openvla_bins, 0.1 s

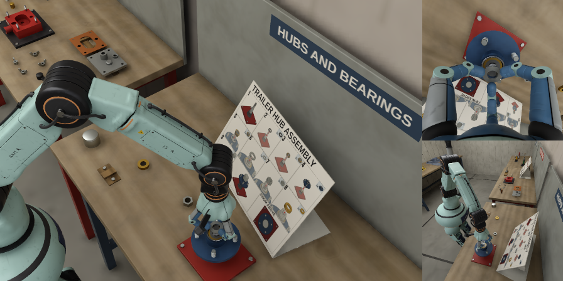R 13 223 1273, 1 67 74, -57 -61 55, 29, tips 0 -23 132, 19 12 133, -20 9 132. Base. Camera 1242, -1 -67 -75

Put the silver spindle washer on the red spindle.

128 130 130 128 128 128 25 128 128 128 128 128 128 128 128 128 128 128 128
